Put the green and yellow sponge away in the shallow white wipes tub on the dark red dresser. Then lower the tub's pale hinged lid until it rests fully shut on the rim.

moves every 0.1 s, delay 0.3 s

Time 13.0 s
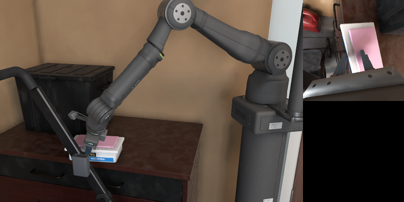C518 R439631499469581549510452587043

R500500500500500500500
R500499500500500500537
R501494499
R502487497
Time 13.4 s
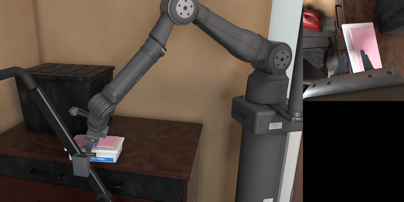C518 R440627497468582547510453588043

R503475494
R505464492
R506457491
R506458491
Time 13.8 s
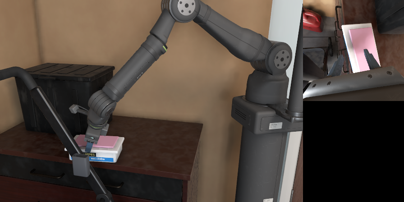C518 R441624496468582547510453588074

R505469493
R503479495
R501491498
hold
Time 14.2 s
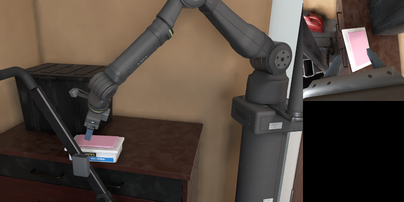C518 R443608493468582547510453588080

hold
hold
hold
hold
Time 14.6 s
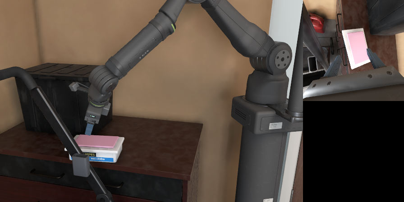C518 R444604492468582547510453588080

hold
hold
hold
hold
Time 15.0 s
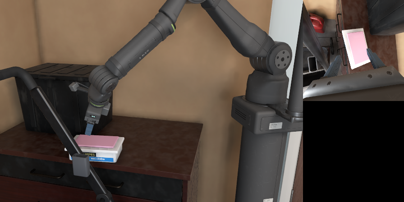C518 R443604492468582547510453588080

hold
hold
hold
hold
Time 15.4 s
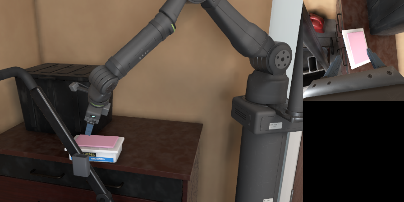C518 R443604492468582547510453588080

done
